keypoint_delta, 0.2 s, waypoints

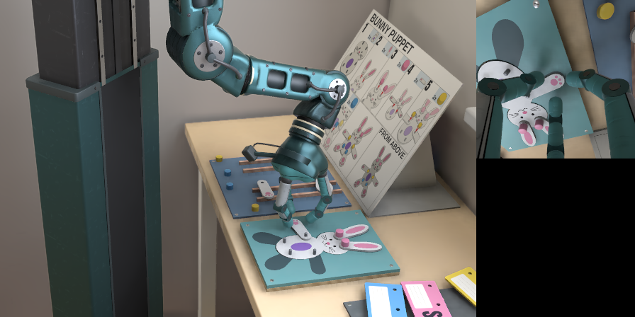R 130 798 1236, 0 100 0, 61 0 79, 32, tips 0 -25 153, 21 12 152, -21 12 153. Base. Camera 831, 1 48 88, 100 -3 0

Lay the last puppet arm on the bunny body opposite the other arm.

R500489500496501496503501503t500501500i500500500m500500500 B500500500
